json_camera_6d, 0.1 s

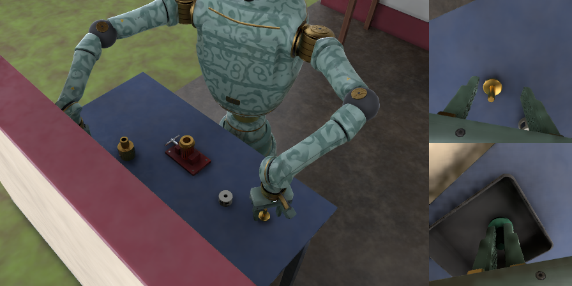R -460 33 1380, -1 66 75, -35 -71 61, 11. L 157 211 1172, -2 66 75, -98 15 -16, 60. Base. Camera 1099, 1 -66 -75
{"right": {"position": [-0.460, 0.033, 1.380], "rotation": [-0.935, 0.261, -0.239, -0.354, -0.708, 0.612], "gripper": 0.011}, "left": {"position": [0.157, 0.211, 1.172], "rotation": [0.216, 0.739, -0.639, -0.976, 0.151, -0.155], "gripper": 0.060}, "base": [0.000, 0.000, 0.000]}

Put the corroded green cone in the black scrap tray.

{"right": {"position": [-0.460, 0.033, 1.381], "rotation": [-0.935, 0.261, -0.239, -0.354, -0.707, 0.612], "gripper": 0.033}, "left": {"position": [0.156, 0.209, 1.178], "rotation": [0.216, 0.739, -0.638, -0.976, 0.151, -0.155], "gripper": 0.060}, "base": [0.000, 0.000, 0.000]}
